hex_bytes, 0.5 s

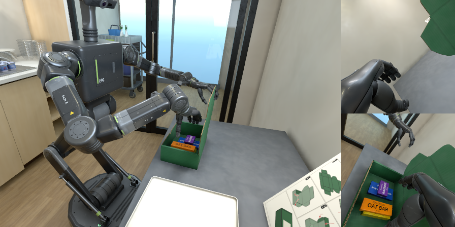R 83 405 715, 7 99 12, 54 -14 83, 96, tips 15 -12 123, 21 106 124, 4 106 126, -13 107 122, -28 104 102. L 258 410 1067, 47 79 -40, -60 62 52, 54, tips 15 -12 124, 21 -81 125, 4 -82 125, -12 -82 122, -28 -84 109. Base. Camera 557, 2 43 90, 100 -5 0

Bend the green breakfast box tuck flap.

8258288057ED8007A00008008008008008008008008008008008008008008008008027FF8008008008006ED80080080080080080080080080080080080080080080083C8AB78F
